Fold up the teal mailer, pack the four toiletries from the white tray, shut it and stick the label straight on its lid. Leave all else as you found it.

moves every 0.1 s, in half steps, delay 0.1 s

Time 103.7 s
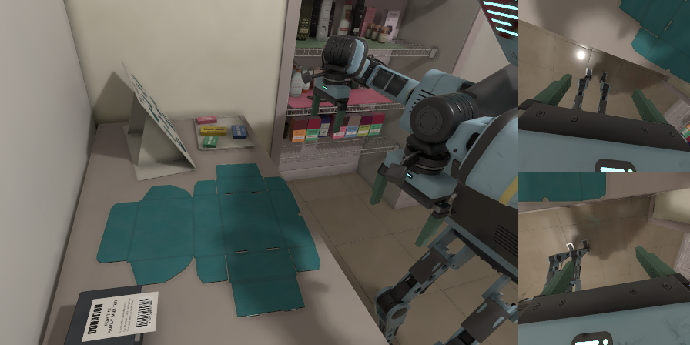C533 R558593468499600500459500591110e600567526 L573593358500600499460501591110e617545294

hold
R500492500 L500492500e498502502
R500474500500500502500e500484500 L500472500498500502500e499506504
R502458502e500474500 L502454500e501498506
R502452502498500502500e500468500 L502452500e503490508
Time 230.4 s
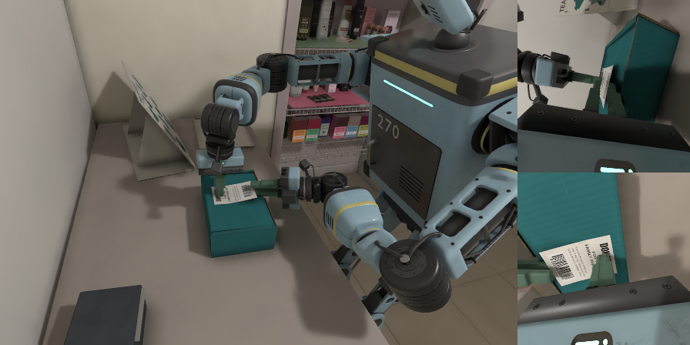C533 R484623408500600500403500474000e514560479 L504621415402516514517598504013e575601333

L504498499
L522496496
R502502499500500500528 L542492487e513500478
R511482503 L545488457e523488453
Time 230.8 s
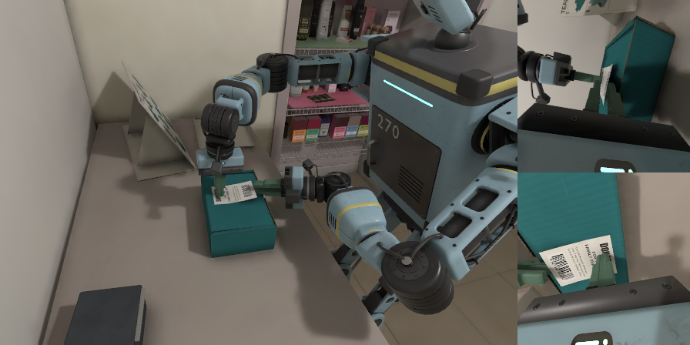C533 R484623408500600500403500474001e513560479 L509620414402516514517598504013e577601331

R524464506 L535482429500500500500
R551462511 L530476411
R573484518 L526476410
R557510514 L515484446e533470452
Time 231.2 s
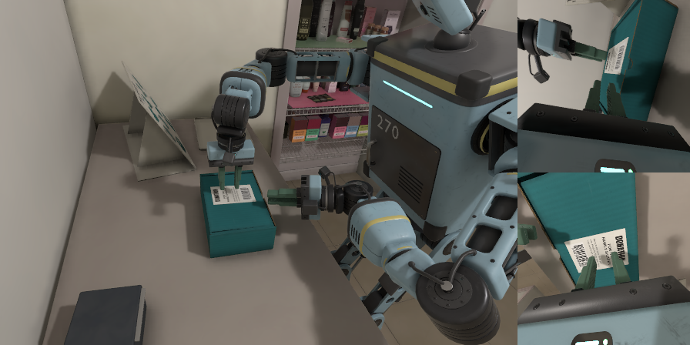C533 R494617411499600500403499474028e512558486 L516615396402516515517598504013e588595314

R529528507 L502494485
R509536504
R503534503e500510500 L498502501
R500518500498500507500
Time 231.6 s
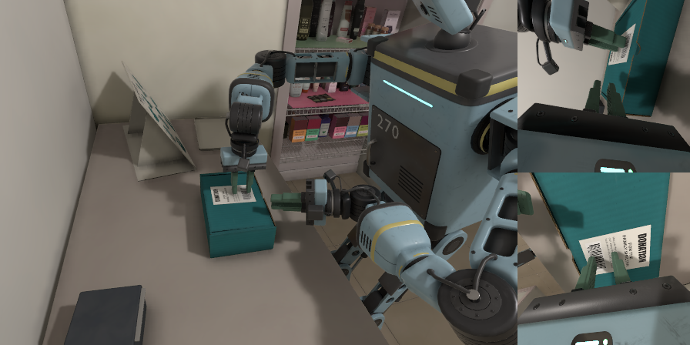C533 R498623412500600500403500474028e513560488 L516614394402516515517598504013e588593312

R500508500497500513500
R500506500498500509500
hold
hold
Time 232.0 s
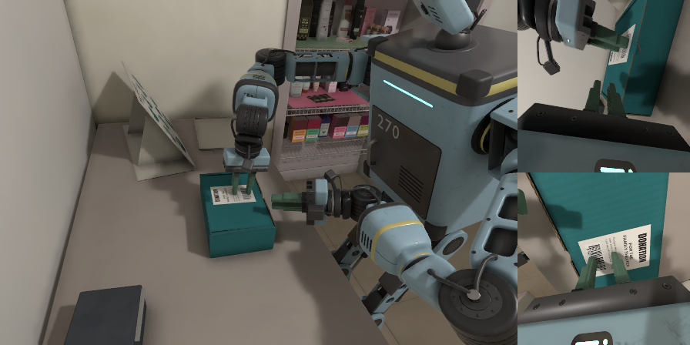C533 R498623412493600498404493475028e513559489 L516614394402516514517598504013e588593312

hold
R500474500 L509480481500500500522
R500438500500500500532 L517462464500500500540
R502412508 L522454459500500500540
R508412521500500500540 L524454458500500500540
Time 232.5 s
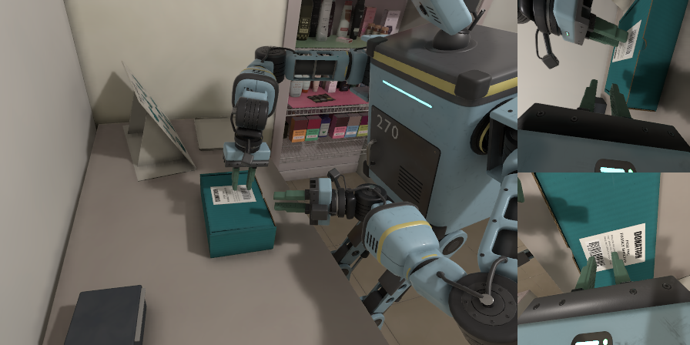C533 R498617412494600498404493474032e512557490 L518610390402516514517598504031e591590308

R512424536500502500534e501456537 L523454461500500500534
R516442543e504462545 L519458464
R512468530 L511476479
L504492491
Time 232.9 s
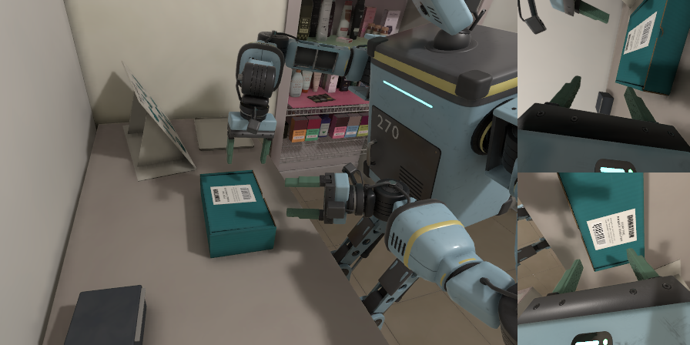C533 R501600420493600498403493475080e513547499 L524600381402516515517598504080e600581299

hold
hold
hold
L501500502
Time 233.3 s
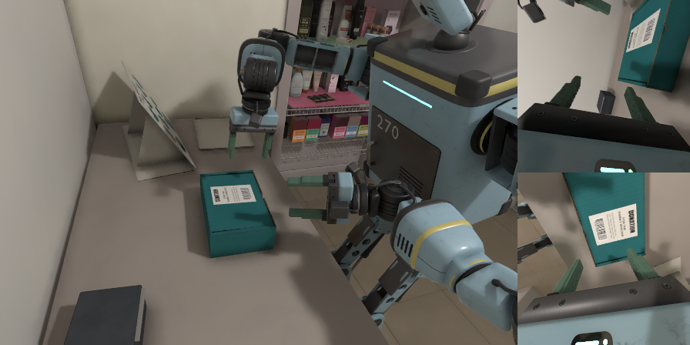C533 R501599420493600498403493475080e513547499 L524599380402516514517598504080e600581299

hold
hold
hold
hold
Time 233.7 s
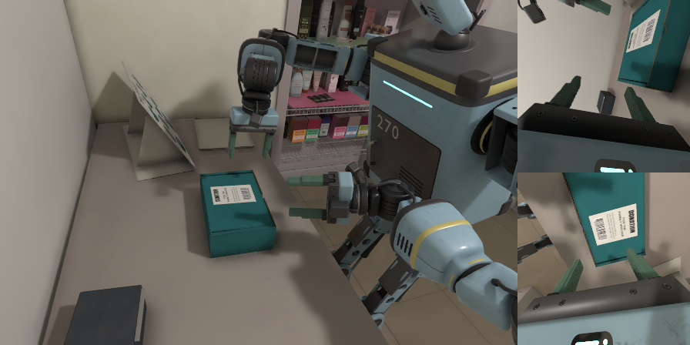C533 R501599420493600498403493475080e513547499 L524599381402516514517598504080e600581299

hold
hold
hold
hold
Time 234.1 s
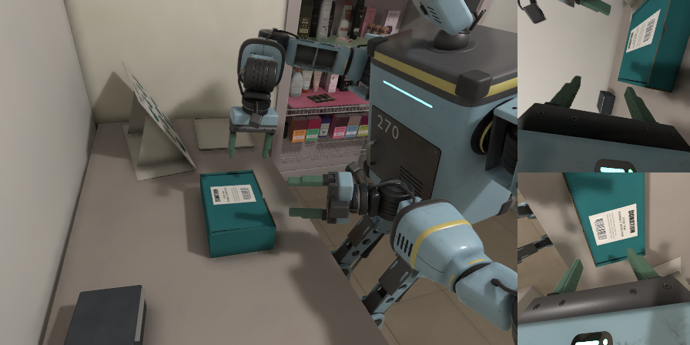C533 R501599420493600498403493475080e513547499 L524599381402516514517598504080e600581299

done
